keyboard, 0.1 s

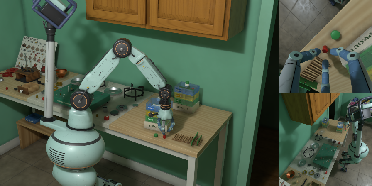R 152 1065 1845, 0 100 0, 27 0 96, 30, tips 0 -23 146, 20 11 146, -20 11 146. Base. Camera 1116, 0 41 91, 100 0 0

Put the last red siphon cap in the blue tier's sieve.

> d1 f6
